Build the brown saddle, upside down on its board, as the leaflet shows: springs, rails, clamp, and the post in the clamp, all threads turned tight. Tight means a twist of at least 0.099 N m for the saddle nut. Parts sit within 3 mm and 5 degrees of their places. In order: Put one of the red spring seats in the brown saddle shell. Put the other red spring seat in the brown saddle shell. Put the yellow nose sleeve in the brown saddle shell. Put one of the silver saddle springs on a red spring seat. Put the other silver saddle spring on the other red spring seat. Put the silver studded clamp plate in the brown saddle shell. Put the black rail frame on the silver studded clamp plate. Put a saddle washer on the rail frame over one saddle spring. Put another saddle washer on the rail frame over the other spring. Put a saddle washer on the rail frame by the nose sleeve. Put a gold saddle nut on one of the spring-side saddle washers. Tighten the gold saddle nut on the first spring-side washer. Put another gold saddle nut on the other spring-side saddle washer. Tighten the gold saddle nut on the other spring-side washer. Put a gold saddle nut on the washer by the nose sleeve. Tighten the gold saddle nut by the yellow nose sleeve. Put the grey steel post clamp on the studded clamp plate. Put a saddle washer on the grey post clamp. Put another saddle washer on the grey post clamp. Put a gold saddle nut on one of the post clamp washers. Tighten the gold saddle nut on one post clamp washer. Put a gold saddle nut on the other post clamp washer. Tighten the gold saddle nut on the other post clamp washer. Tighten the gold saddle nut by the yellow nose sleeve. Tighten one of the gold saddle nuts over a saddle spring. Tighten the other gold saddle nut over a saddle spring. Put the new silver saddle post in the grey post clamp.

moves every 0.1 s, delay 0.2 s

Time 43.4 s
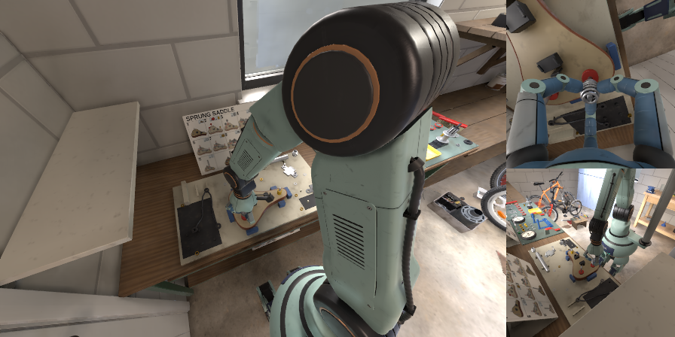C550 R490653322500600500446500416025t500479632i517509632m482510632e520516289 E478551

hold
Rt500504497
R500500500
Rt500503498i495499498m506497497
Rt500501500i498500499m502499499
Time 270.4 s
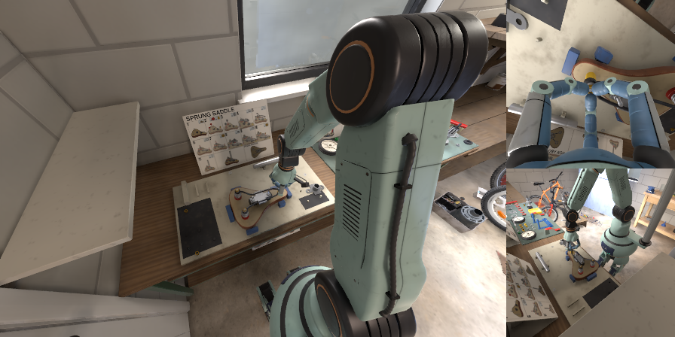C550 R528652349500600501402500479007t500489632i509506633m489507633e535519300 E478551

R500501501500556499500
R500501501500555499500
R501501500500556500500
R501501500500555500500
R501501500500556500500
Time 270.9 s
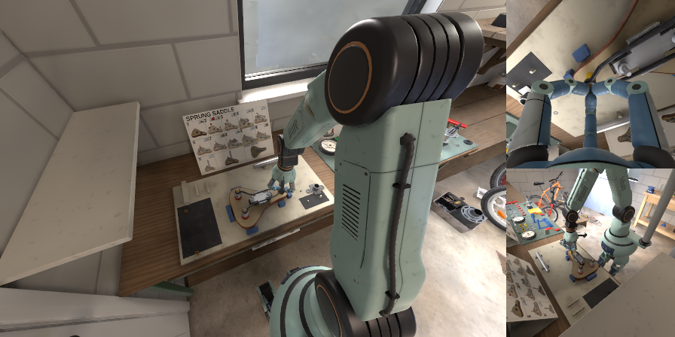C550 R528652350501600500433501574007t500489632i509506633m489507633e535519301 E478551

R501501500500556500500
R501501500500557500500
R501501500500556500500
R501501500500556500500
R501501500500555500500
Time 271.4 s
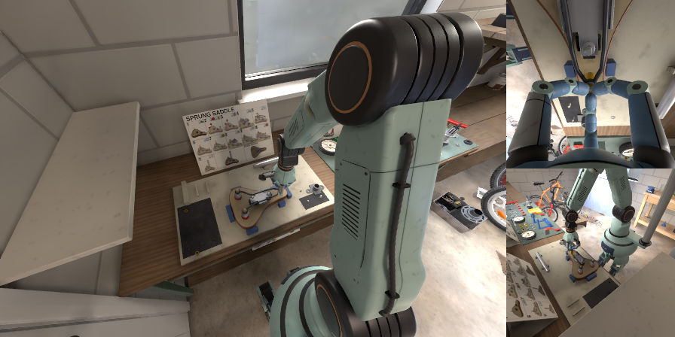C550 R528652350500600500520500598007t500489633i510506633m489507633e535519301 E478551

R501501499500555500500
R501501499500556499500
R501501499500556499500
R501501499500556500500
R501501499500555500500
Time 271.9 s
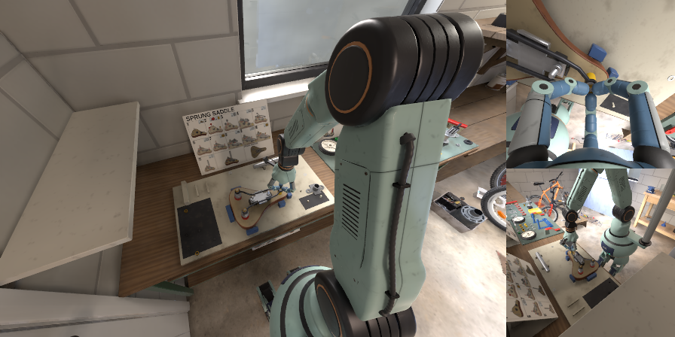C550 R528652350500600500598500521007t500489633i510506633m489507633e535519301 E478551

R501501499500557500500
R500501499500557500500
R500501499500555499500
R500501499500552499500t500507496i491495494m510494493
R500501499500531500500t500502499i497498498m504498498
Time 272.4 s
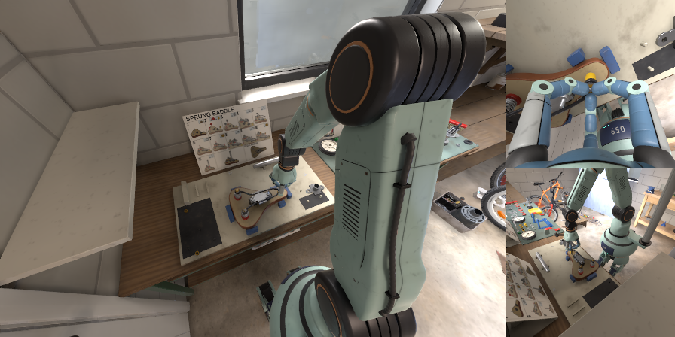C550 R528652350499600500567501426007t500489633i510505633m489506633e535519300 E478551

R500501499500508500500t500499500i501500500m499500500
R500501499500479500500t500497500i503502500m497502500
R500501500500456500500t500495500i504503500m496503500
R500500500500446500500
R500500500500445500500i503502500m498501500
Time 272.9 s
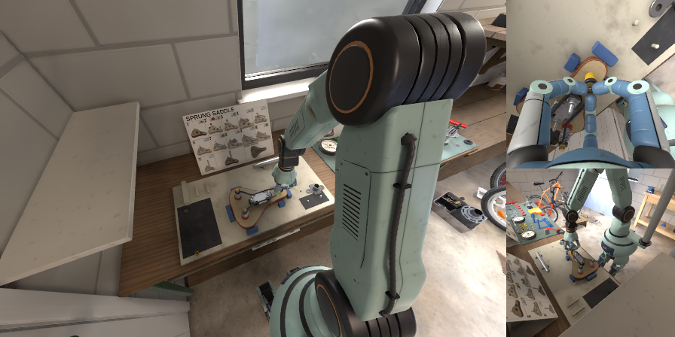C550 R528653349500600500555501417011t500487633i511506633m488507633e535519300 E478551

R500500500500445500500
R500500500500445500500
R500500500500445500500
R500500500499445500500
R500500500499443500500
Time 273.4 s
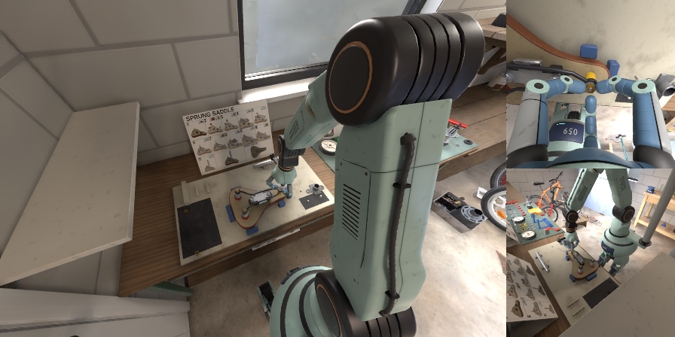C550 R528653349500600500600500504018t500483633i514509633m486509633e535519300 E478551

R500500500500445501500
R500500500500446501500
R500500500500445500500
R500500500500444500500
R500500500500445500500
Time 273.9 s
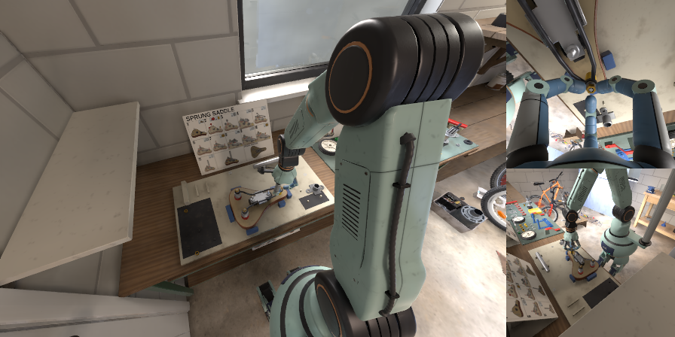C550 R528653349500600500546500589018t500483633i515509633m486509633e535519301 E478551

R500500500500445500500
R500500500500445500500
R500500500500444500500
R500500500500445500500
R500500500499446500500
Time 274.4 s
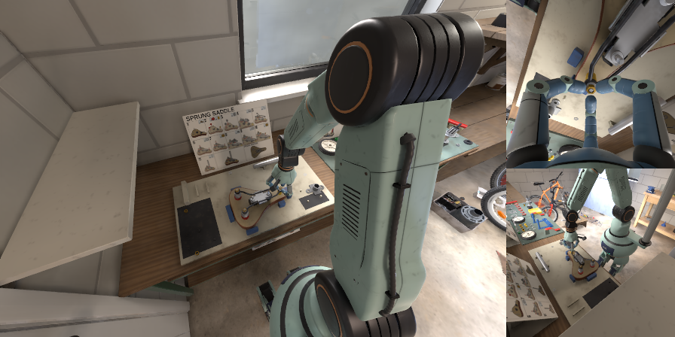C550 R528653349500600500455500589018t500483633i515509633m486509633e535519300 E478551

R500500500499445500500
R500500500500444500500
R500500500500444500500
R500500500500445500500
R500500500500447501500
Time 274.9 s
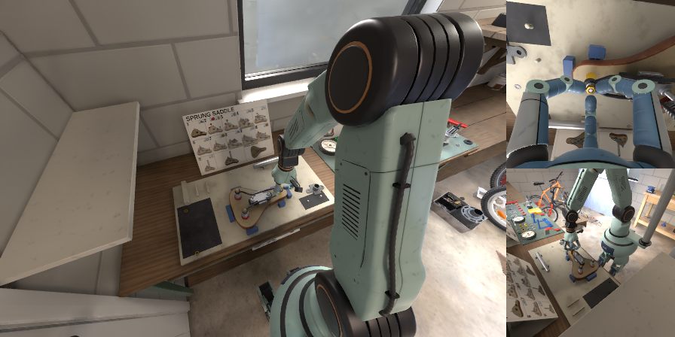C550 R528652349500600500400500495018t500483633i515509633m486509633e535519301 E478551

R500500500500455500500
R500500500500467500500t500506500i496497500m504497500
R500500500500483500500
R500500500500494500500i495497500m505497500
Rt500505500i495497500m505497500
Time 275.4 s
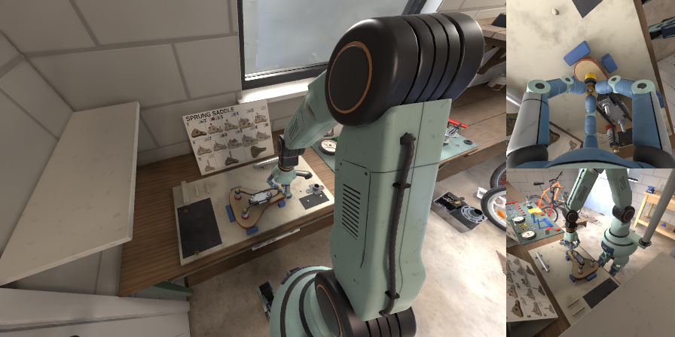C550 R528652349500600500434500425013t500486633i513508633m487508633e535519301 E478551

Rt500499500i495497500m501500500
R500501500t500501499i499499499m502499499
Rt500504496i495497495m506497495
R500502501500502500500
R500501500500506500500
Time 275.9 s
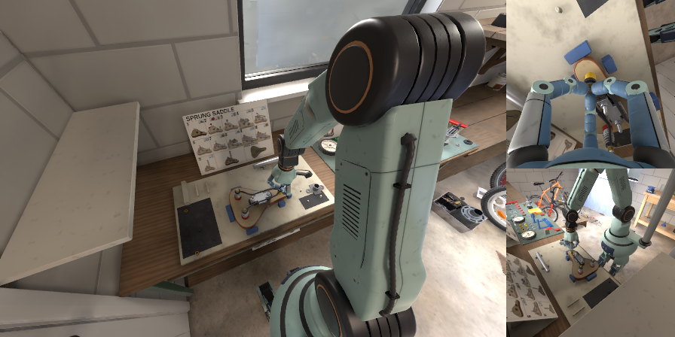C550 R528652350500600500436500423007t500488633i510505633m489506633e535519301 E478551

R500501500500511500500i494497495m506496495
R499501501500514500500t500505497i493496495m507495495
R499501501500518500500t500506497i492496495m508495495
R500501501500532500500t500506496i491496494m508494494
R500501500500547500500
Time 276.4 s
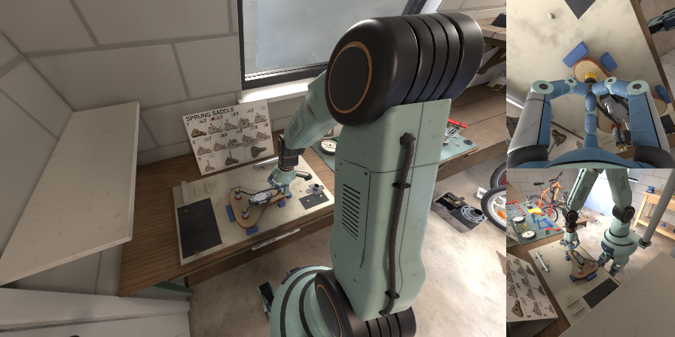C550 R528652350500600500424500435007t500488633i510505633m490506633e535519301 E478551

R499501500500554500500t500507496i490494493m510493493
R500501501500557500500t500508495i489494492m510493492
R500501501500556499500
R500501501500556499500t500509494i488493490m512492491
R500501501500555500500
